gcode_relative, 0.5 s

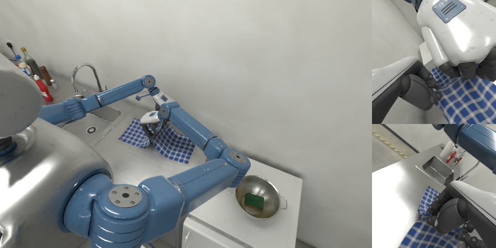R 644 90 195, 1 1 -100, 0 100 1, 0, tips 22 47 175, 34 66 177, 11 67 177, -14 61 79, -31 60 72. L 791 73 194, -1 -1 -100, 0 100 -1, 0, tips 25 -47 175, 34 -65 176, 4 -64 175, -14 -61 80, -31 -60 72. Camera -10 -437 1149, 63 29 -72, 45 -89 3

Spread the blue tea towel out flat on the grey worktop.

T1 G91 G1 X-12.3 Y-5.4 Z76.4
T2 G91 G1 X-11.8 Y-6.7 Z76.8
